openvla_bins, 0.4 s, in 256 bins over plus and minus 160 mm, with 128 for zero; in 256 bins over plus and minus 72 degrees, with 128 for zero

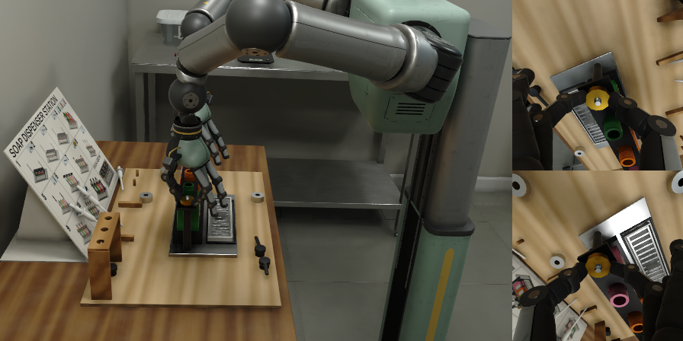R -166 -49 1499, -6 90 43, 92 21 -33, 21, tips 0 -20 144, 23 86 141, 0 19 145, -23 86 141. L -150 58 1276, -6 90 43, -91 -22 34, 21, tips 0 20 144, 23 -78 145, 0 -18 145, -23 -78 145. Base. Camera 764, 6 -90 -43

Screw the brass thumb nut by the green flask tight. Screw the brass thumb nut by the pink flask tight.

128 128 128 128 128 128 36 128 107 138 128 131 126 128 159 146 128 131 127 128 128 128 128 128 128 18 128 149 138 128 128 128 128 98 146 128 128 128 128 128 128
